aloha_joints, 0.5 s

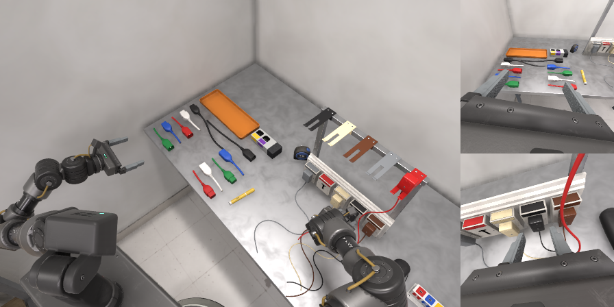R joints 92 27 -124 90 -43 -45 -19, 703 -267 125, 74 -17 -66, -22 -97 0, 50. L joints -38 48 55 140 -50 -16 -111, 404 470 269, 91 -16 -38, -25 -95 -19, 110. Torso joints 779. Camera 128 -306 1191, 42 41 -81, 62 -78 -7
[-0.655, 0.832, 0.957, 2.438, -0.869, -0.283, -1.941, 1.00, 1.612, 0.466, -2.159, 1.575, -0.748, -0.792, -0.339, 0.45, 0.779]

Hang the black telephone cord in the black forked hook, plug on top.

[-0.655, 0.832, 0.958, 2.438, -0.869, -0.283, -1.939, 1.00, 1.520, 0.426, -2.172, 1.343, -0.566, -0.695, -0.516, 0.45, 0.779]
